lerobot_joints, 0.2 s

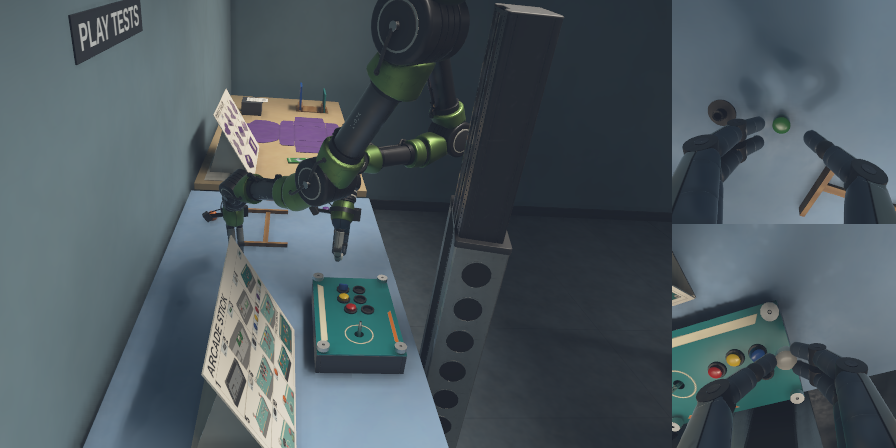R joints -42 -33 124 32 -67 122, 203 -43 141, 0 -1 -100, 5 -100 1, 14, tips 0 -16 145, 12 15 146, -12 16 147. L joints -36 23 50 25 -38 141, 520 -134 47, 0 0 -100, 50 -87 0, 42, tips 0 30 145, 12 -29 147, -12 -29 146. Torso joints 844. Base. Camera 81 1106 820, 10 -88 -46, -98 -16 8
{"right_j1.pos": -41.7, "right_j2.pos": -33.4, "right_j3.pos": 123.5, "right_j4.pos": 32.4, "right_j5.pos": -66.7, "right_j6.pos": 122.2, "right_grip.pos": 11, "right_thumb_x.pos": 0.0, "right_thumb_y.pos": -16.1, "right_thumb_z.pos": 144.9, "right_index_x.pos": 11.5, "right_index_y.pos": 15.0, "right_index_z.pos": 146.1, "right_middle_x.pos": -11.5, "right_middle_y.pos": 15.7, "right_middle_z.pos": 146.6, "left_j1.pos": -35.9, "left_j2.pos": 23.1, "left_j3.pos": 50.1, "left_j4.pos": 25.0, "left_j5.pos": -38.4, "left_j6.pos": 141.2, "left_grip.pos": 33, "left_thumb_x.pos": 0.0, "left_thumb_y.pos": 30.3, "left_thumb_z.pos": 145.4, "left_index_x.pos": 11.5, "left_index_y.pos": -28.9, "left_index_z.pos": 146.6, "left_middle_x.pos": -11.5, "left_middle_y.pos": -29.0, "left_middle_z.pos": 146.5, "t1.pos": 843.8, "forward.pos": 0.0, "left.pos": 0.0, "turn_left.pos": 0.0}

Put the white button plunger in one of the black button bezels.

{"right_j1.pos": -63.1, "right_j2.pos": -32.2, "right_j3.pos": 121.0, "right_j4.pos": 23.4, "right_j5.pos": -55.3, "right_j6.pos": 141.9, "right_grip.pos": 0, "right_thumb_x.pos": 0.0, "right_thumb_y.pos": -4.7, "right_thumb_z.pos": 140.7, "right_index_x.pos": 11.5, "right_index_y.pos": 5.3, "right_index_z.pos": 142.3, "right_middle_x.pos": -11.5, "right_middle_y.pos": 4.9, "right_middle_z.pos": 142.5, "left_j1.pos": -35.9, "left_j2.pos": 23.1, "left_j3.pos": 50.1, "left_j4.pos": 25.0, "left_j5.pos": -38.5, "left_j6.pos": 141.1, "left_grip.pos": 33, "left_thumb_x.pos": 0.0, "left_thumb_y.pos": 30.5, "left_thumb_z.pos": 145.3, "left_index_x.pos": 11.5, "left_index_y.pos": -28.6, "left_index_z.pos": 146.6, "left_middle_x.pos": -11.5, "left_middle_y.pos": -29.0, "left_middle_z.pos": 146.4, "t1.pos": 843.8, "forward.pos": 0.0, "left.pos": 0.0, "turn_left.pos": 0.0}
